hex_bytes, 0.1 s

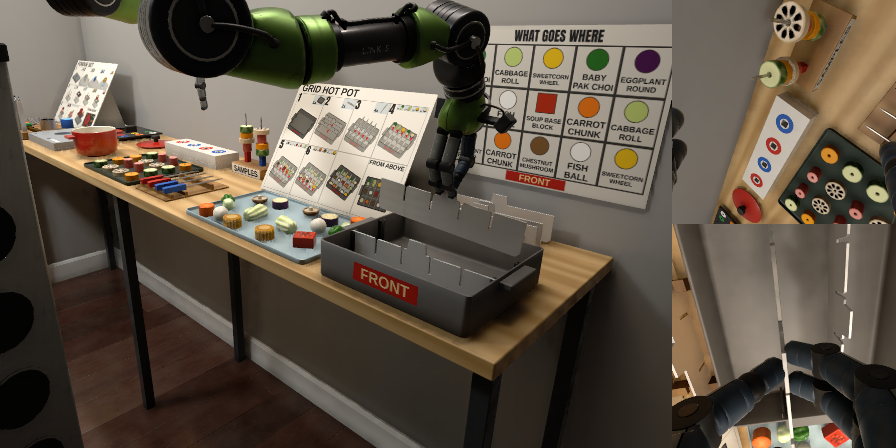R 184 216 768, -10 100 -1, -68 -8 -72, 0, tips 0 -7 145, 12 8 146, -12 8 146. L -308 117 1354, 16 84 52, -36 54 -76, 126, tips 0 75 145, 12 -74 147, -12 -74 147. Base. Camera 369, 0 35 94, 100 -1 0

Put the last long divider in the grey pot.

80A7FF8358047E27FBFFF800800800800800800800800800800800800800800800000800800800800800800800800800800800800
